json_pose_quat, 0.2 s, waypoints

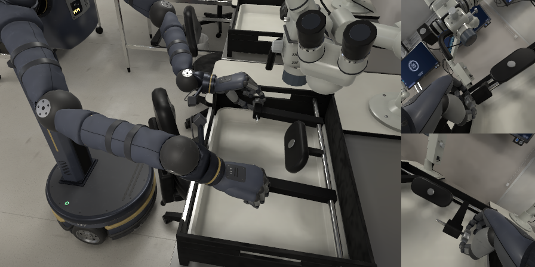R 716 -483 125, 23 23 -95, 97 0 24, 18, tips 15 23 124, 15 70 126, 6 44 74, -10 40 66, -22 40 59. L 711 -137 122, 76 0 -65, -65 0 -76, 17, tips 15 -25 124, 15 -70 126, 6 -44 74, -10 -40 66, -22 -39 59. Camera 675 -926 698, -13 73 -67, 99 17 0
{"right": {"position": [0.716, -0.483, 0.125], "rotation": [0.005, 0.688, 0.707, 0.165], "gripper": 0.018, "thumb": [0.015, 0.023, 0.124], "index": [0.015, 0.070, 0.126], "middle": [0.006, 0.044, 0.074], "ring": [-0.010, 0.040, 0.066], "little": [-0.022, 0.040, 0.059]}, "left": {"position": [0.711, -0.137, 0.122], "rotation": [0.297, -0.643, 0.641, -0.297], "gripper": 0.017, "thumb": [0.015, -0.025, 0.124], "index": [0.015, -0.070, 0.126], "middle": [0.006, -0.044, 0.074], "ring": [-0.010, -0.040, 0.066], "little": [-0.022, -0.039, 0.059]}}

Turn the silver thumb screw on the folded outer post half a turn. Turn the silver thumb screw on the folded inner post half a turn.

{"right": {"position": [0.715, -0.483, 0.124], "rotation": [0.026, 0.683, 0.707, 0.183], "gripper": 0.002, "thumb": [0.016, 0.035, 0.122], "index": [0.016, 0.057, 0.122], "middle": [0.006, 0.044, 0.072], "ring": [-0.010, 0.040, 0.064], "little": [-0.021, 0.040, 0.057]}, "left": {"position": [0.711, -0.137, 0.123], "rotation": [0.276, -0.647, 0.650, -0.288], "gripper": 0.014, "thumb": [0.015, -0.028, 0.124], "index": [0.015, -0.068, 0.125], "little": [-0.021, -0.039, 0.059]}}
